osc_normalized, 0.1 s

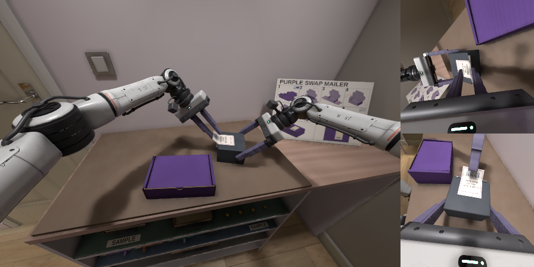R 590 -146 60, 6 69 -72, 100 -9 0, 121. L 599 -45 119, -7 -64 -76, 8 76 -64, 26. Base. Camera 157 3 436, 81 2 -59, 3 -100 0

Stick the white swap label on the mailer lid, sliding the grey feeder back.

[0.000, 0.000, 0.000, 0.000, 0.000, 0.000, -0.72, -0.006, -0.010, -0.001, 0.000, 0.000, 0.000, 0.60, 0.000, 0.000, 0.000]
